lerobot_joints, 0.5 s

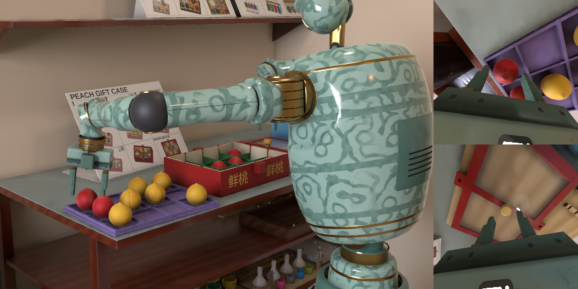R joints 112 41 -109 68 -108 96 -139, 626 -332 98, 0 0 -100, -71 -70 0, 46. L joints 99 72 -95 86 110 -91 -2, 527 509 53, 9 9 -99, -69 -71 -13, 68. Torso joints 223. Base. Camera -762 1310 523, 69 -69 -22, -70 -71 0
{"right_j1.pos": 112.0, "right_j2.pos": 41.0, "right_j3.pos": -109.0, "right_j4.pos": 67.9, "right_j5.pos": -108.0, "right_j6.pos": 96.1, "right_j7.pos": -138.7, "right_grip.pos": 42, "left_j1.pos": 98.6, "left_j2.pos": 72.4, "left_j3.pos": -94.9, "left_j4.pos": 85.9, "left_j5.pos": 110.0, "left_j6.pos": -91.3, "left_j7.pos": -2.1, "left_grip.pos": 62, "t1.pos": 223.1, "forward.pos": 0.0, "left.pos": 0.0, "turn_left.pos": 0.0}

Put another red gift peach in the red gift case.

{"right_j1.pos": 112.0, "right_j2.pos": 41.0, "right_j3.pos": -109.0, "right_j4.pos": 67.9, "right_j5.pos": -108.0, "right_j6.pos": 96.1, "right_j7.pos": -138.7, "right_grip.pos": 42, "left_j1.pos": 98.6, "left_j2.pos": 72.3, "left_j3.pos": -94.9, "left_j4.pos": 86.0, "left_j5.pos": 110.1, "left_j6.pos": -91.3, "left_j7.pos": -2.0, "left_grip.pos": 41, "t1.pos": 223.0, "forward.pos": 0.0, "left.pos": 0.0, "turn_left.pos": 0.0}
